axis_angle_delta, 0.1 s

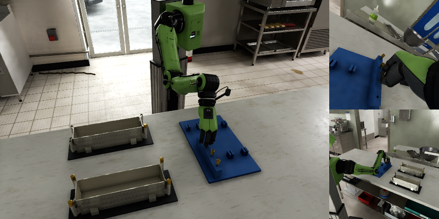R 663 -404 102, 0 0 -100, 77 -64 -1, 6, tips 15 35 124, 21 56 125, 4 57 125, -13 51 122. Base. Camera 1061 -911 712, -64 48 -60, 59 80 0

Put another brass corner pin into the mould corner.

position: 0.0 0.0 2.0; rotation: 0.51 -0.72 0.47 0.1; gripper: 0.0; thumb: 0.0 0.5 -0.1; index: 0.0 -0.2 -0.1; middle: 0.0 -0.3 -0.1; ring: 0.0 0.0 0.0
